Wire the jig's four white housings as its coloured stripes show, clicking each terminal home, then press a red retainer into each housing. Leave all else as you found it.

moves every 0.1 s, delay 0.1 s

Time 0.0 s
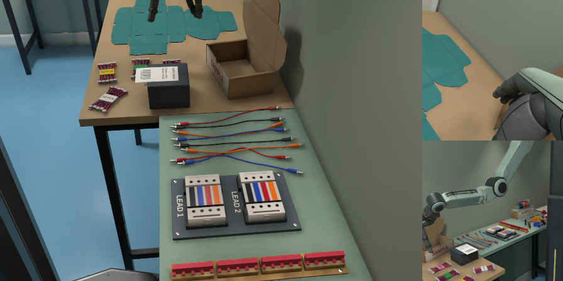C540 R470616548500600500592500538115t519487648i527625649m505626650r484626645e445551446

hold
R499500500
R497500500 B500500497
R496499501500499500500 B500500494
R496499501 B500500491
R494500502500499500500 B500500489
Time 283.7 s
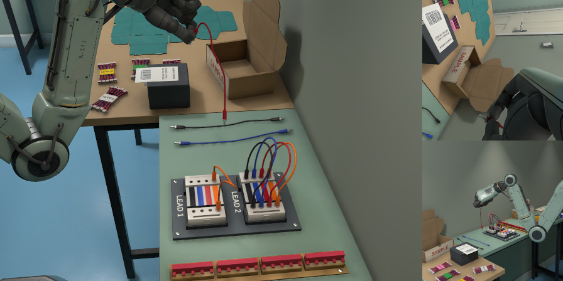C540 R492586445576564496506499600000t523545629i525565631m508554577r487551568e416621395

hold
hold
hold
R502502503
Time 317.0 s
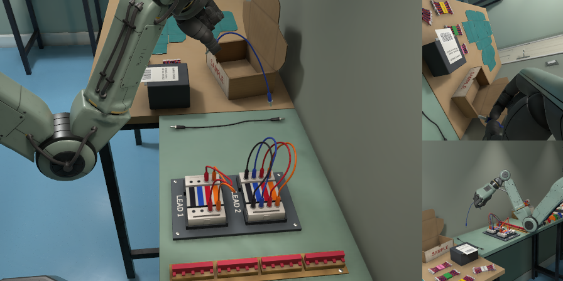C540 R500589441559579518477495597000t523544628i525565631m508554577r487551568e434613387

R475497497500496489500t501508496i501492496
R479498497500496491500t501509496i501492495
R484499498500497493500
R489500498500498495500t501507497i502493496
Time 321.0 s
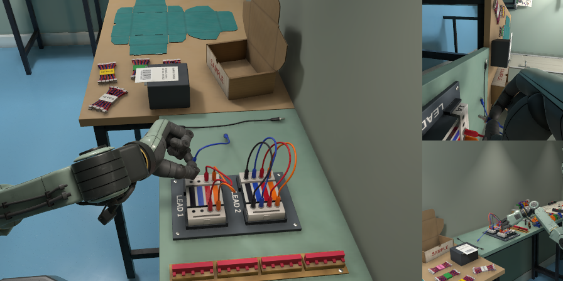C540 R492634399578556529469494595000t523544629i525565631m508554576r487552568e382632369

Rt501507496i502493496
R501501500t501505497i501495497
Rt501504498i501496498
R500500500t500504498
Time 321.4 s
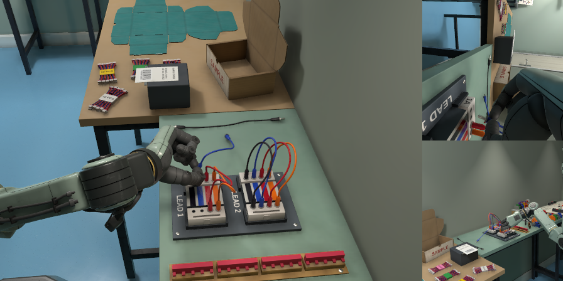C540 R494635398578556528470494595000t523544629i525565631m508554576r487552568e383632368

R500500500500500499500m500500501r500499500
R500501500502500493500
R500503500503501487500
R500504500503501485500
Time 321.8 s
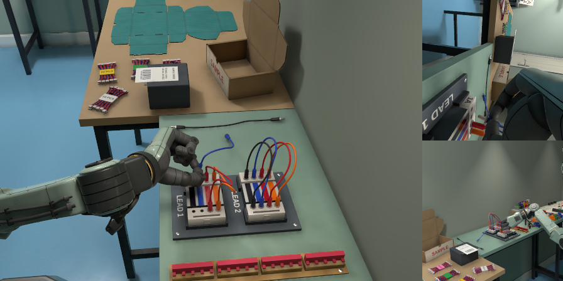C540 R495636398582550529470495595000t523544629i525565631m508554577r487551568e381632369

R500504500503500485500
R500505499502500491500
R500505499501501497500r500500501
R500505500
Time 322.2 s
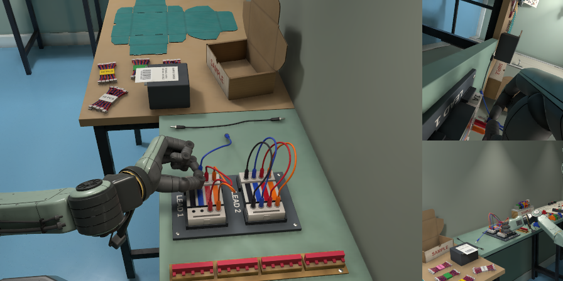C540 R495637398589534530470496595000t523544629i525565631m508554577r487551568e373632370

R500505501
R498504500
R497503499
R497503499
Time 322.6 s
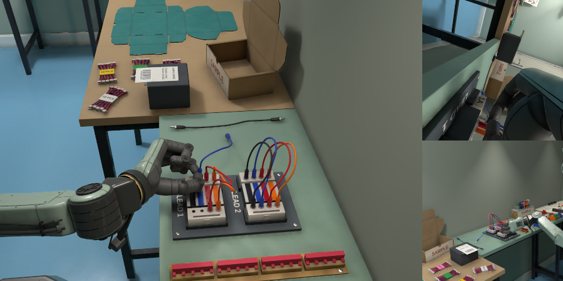C540 R494639398589534529470496595000t522544629i525565631m508554577r487551569e372632370

R499502499t501505498i501495497r500500499
Ri501494497
R500501500t502506497i501493496m500500499
Rt501507497
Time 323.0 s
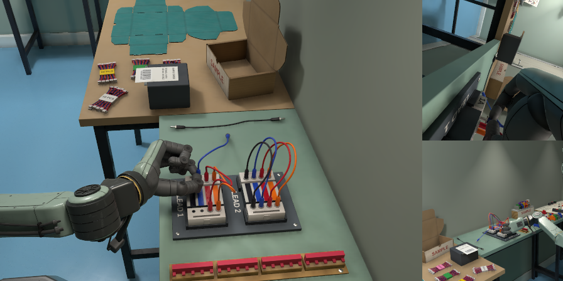C540 R494639398589534529470496595000t522544629i525565631m508554577r487551568e372632371

Rt502510495i502490494
R500503500t503516491i503485490m500500501r500500501
R500505500t503520489i504482488
R500508500t504520488i504481487r500501500
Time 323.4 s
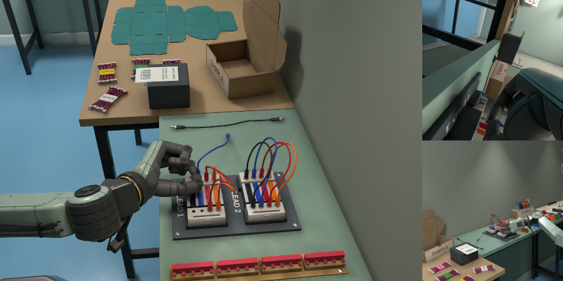C540 R494639398589534529470496595000t522545629i525565631m508554576r487551568e372632371

R499509500i504480487m500500499
R499510500
R500513501
R500514500
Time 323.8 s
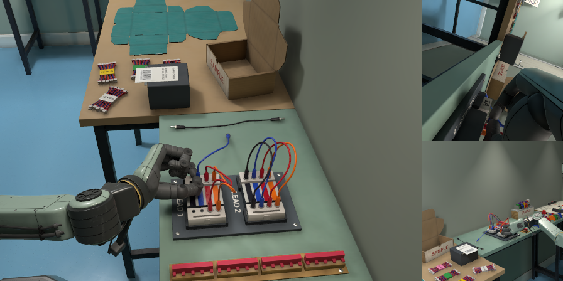C540 R494642398590533529470496595000t522545629i525565631m508554576r487552568e371632371

R499515500
R499517500
R499518500
R499514500
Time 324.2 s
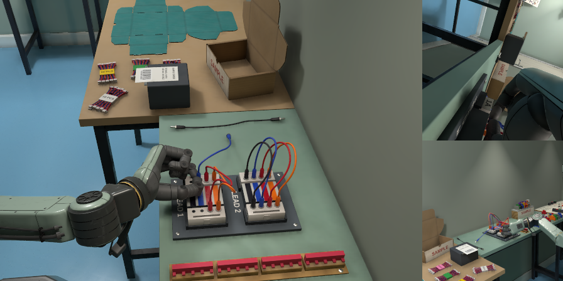C540 R494642398590532530470496595000t522546629i525565631m508554576r487552568e372632371

R499510500
R499507500
R499504500
hold
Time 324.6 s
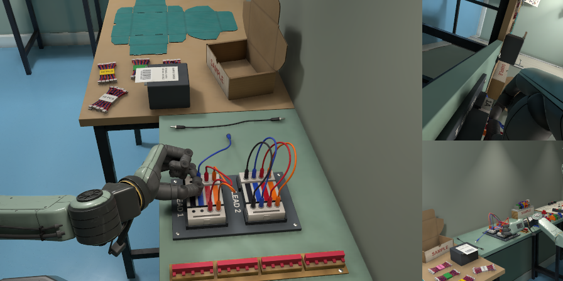C540 R494642398589534529470496595000t522546629i525565632m508554576r487552568e372632371

R499504500
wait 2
R499503500t501510495i502489494
R499502500t500501500i500499500
Rt500499500i500501500
R498501500t500499500
R494497498500500501500t500498500i500501500
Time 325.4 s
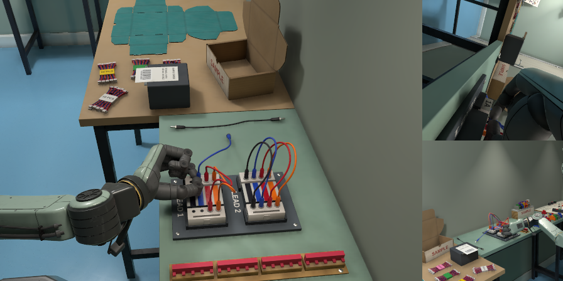C540 R494642398589534529470496595000t521545629i525566632m508554576r487552568e371632371

R489492497500501503500i500501500
R485484497501504508500t500495500i499505500m500500501r500499501
R484480498502507512500t501493500i499509499m500499506r500498505
R491485505503509513500t501495500i499507499m500498509r500499506
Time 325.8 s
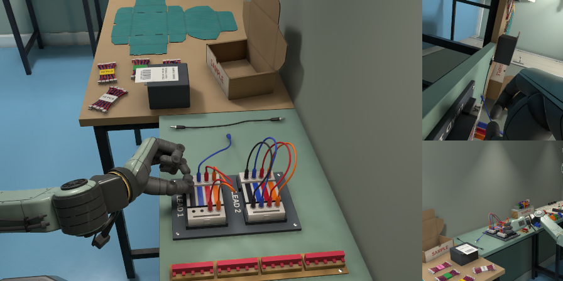C540 R489637396587542526475493596001t521541629i524569632m508554576r487552568e368632371

R499492511503511513500m500498509r500499506
R504496515504512512500m500500507r500499506
R506497516505512511500m500500505r500498505
R506498517505513511500t500501500r500499504
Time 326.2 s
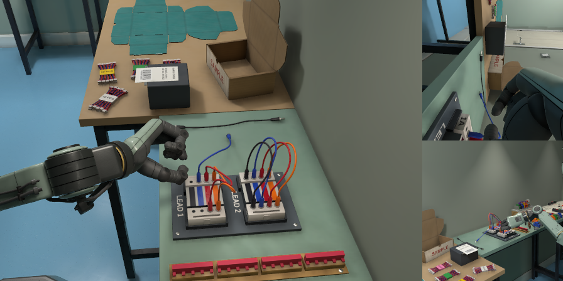C540 R488634401581557514494485599007t522538629i524575631m508552587r487550576e366631371

R507499517505513511500r500499502
R508500517506513511500
R508500517506513510500
R508500517506513510500
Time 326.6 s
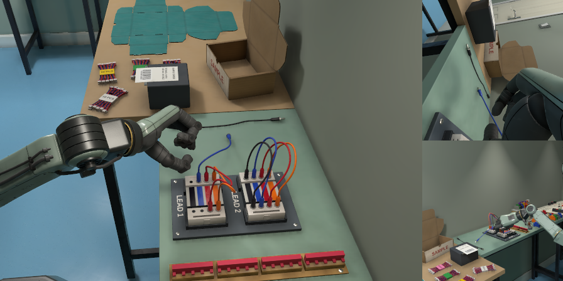C540 R491635408571570503518478596006t522538629i524575631m508552589r487548579e369632369

R508500516506513510500
R508501515506513510500
R508501515506514509500m500501501
R508501514506514509500
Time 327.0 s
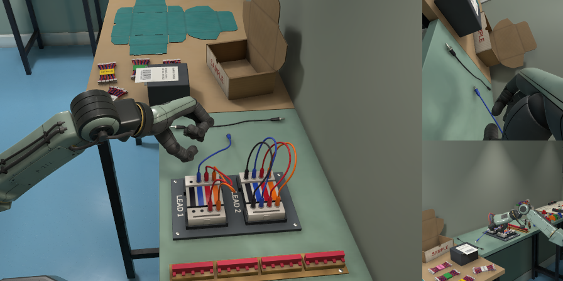C540 R494635415559580496541474588006t522538629i524575631m508552589r487548579e376632369

R508501513505514509500
R508501513505514509500
R509501514505515509500
R510500514505515508500
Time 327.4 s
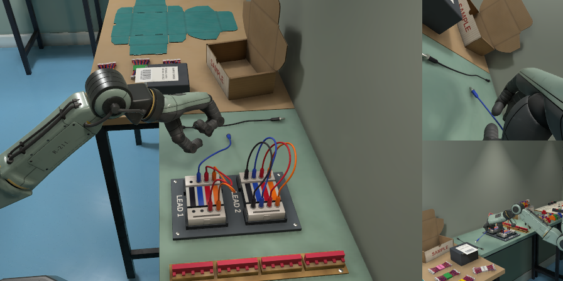C540 R497636421546588491562475574006t522539629i524575631m508553590r487548579e384632371

R510500513505515508500
R510500513504515508500
R511500514504515508500
R511500514505515508500
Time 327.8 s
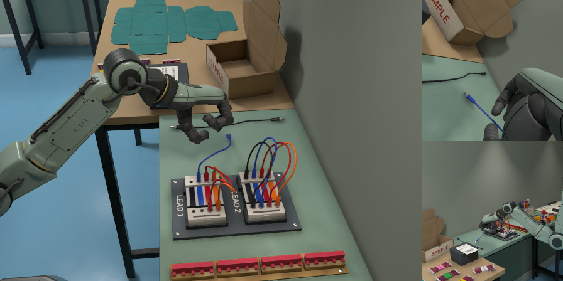C540 R501637426531594488581480555006t522539629i524575631m508553590r487548579e394630377

R511501513505515508500
R511501513505515508500
R512502512505515507500
R511504511505515507500
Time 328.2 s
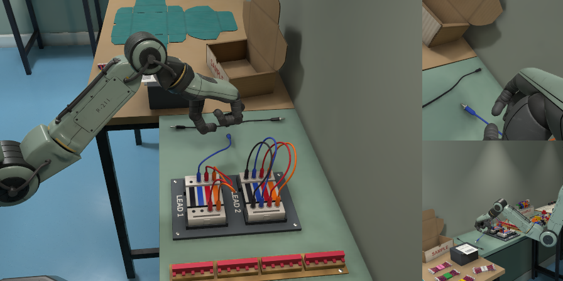C540 R506637432517598490594488533006t522539629i524575631m508553590r487548579e404627385

R509506510505515507500
R508510508505515506500
R507512505504513506500
R504511503503509504500
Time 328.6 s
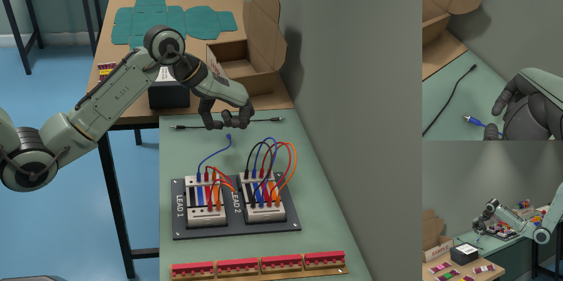C540 R509641437504600495599496510006t522539629i524575631m508553590r487548579e412624391

R501508501501506502500
R500504500500503501500
hold
hold
